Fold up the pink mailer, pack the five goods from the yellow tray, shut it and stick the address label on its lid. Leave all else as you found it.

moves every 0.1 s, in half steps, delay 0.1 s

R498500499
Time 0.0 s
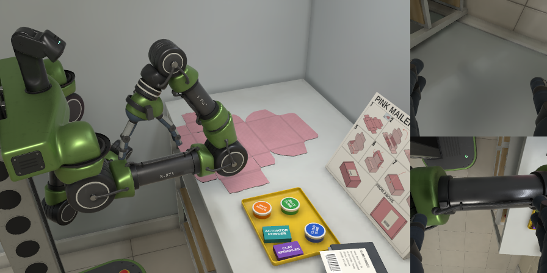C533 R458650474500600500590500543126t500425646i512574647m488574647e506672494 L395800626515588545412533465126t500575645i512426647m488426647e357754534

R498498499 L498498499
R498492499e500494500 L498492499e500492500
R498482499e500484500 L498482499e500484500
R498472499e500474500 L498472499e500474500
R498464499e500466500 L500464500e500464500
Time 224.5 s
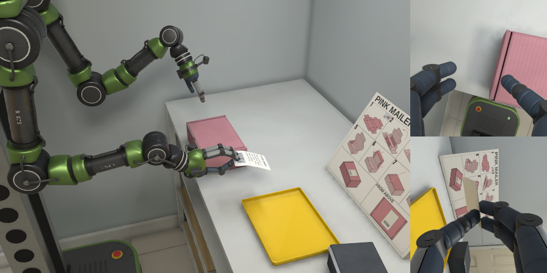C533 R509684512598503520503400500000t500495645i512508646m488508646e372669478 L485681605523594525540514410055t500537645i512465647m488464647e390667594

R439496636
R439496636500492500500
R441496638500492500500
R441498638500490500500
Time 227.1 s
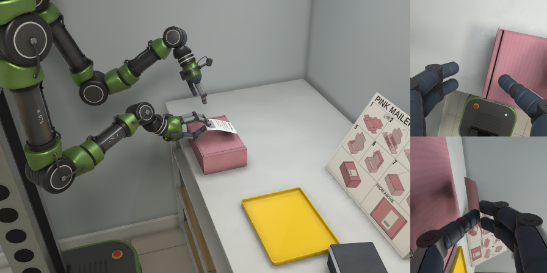C533 R491693563595512529512401503000t500495645i512508646m488507646e387671479 L491683596517597519539511409045t500532646i512469647m488469647e395665594

R495528497491500530500 L565514394480502521500t500495500i500505500m500505500
R494524499488500535500 L563514393480502521500t500496499i500504499
R494520499488500539500 L563514393479502520500t500486496i500511497m500510497
R494518499486500541500 L561518397480502518500t500496499i500503499m500503499
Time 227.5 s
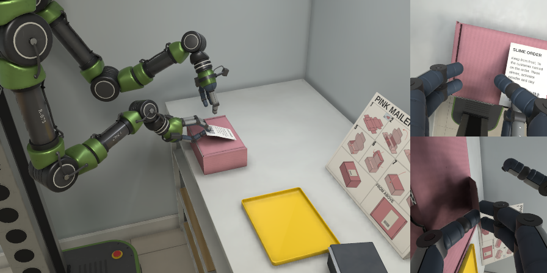C533 R490697563592528528527404508000t500495645i512508646m488507646e389671482 L500685581507599510537507407033t500525644i512475646m488475646e408659590

R494516499488500542500 L550538411483502516500t500502501i500499501m500499501
R494514499486500541500 L537558429486500510500
R496508500491500530500 L520566456491500506500i500497501
L507560476m500499500
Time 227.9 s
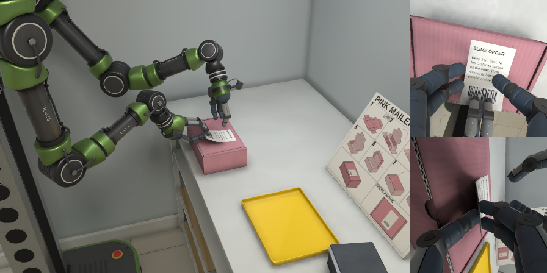C533 R490700563584548526546412514000t500495645i512508646m488507646e394671487 L506693569499600503536503407035t500526645i512475647m488474647e416655587

R496502500498500508500 L498550492
R497500501i500489495m500491496 L495546497
R497498501 L496538500
L496532500
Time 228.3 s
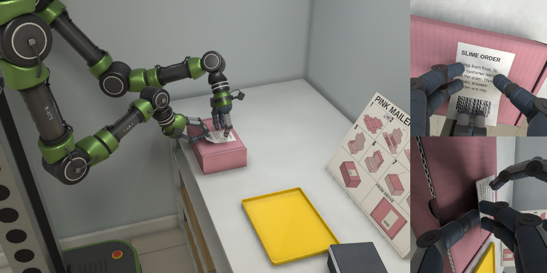C533 R490700563582551525549414515000t500495645i512508646m488507646e395671488 L506701568499600502536502407035t500527645i512474647m488474647e415655587

hold
L497512501
hold
hold
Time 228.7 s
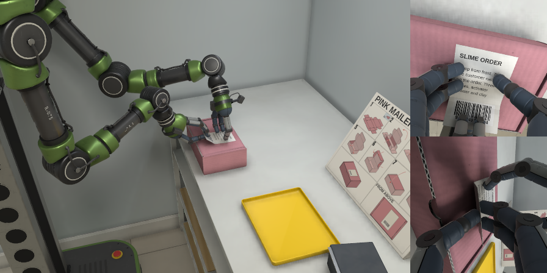C533 R490700563582551525549414515000t500495645i512507646m488507646e395671489 L506702568500600501536502407035t500526645i512474647m488474646e414655587

Lt500501501
hold
Lt500502501m500500501
hold
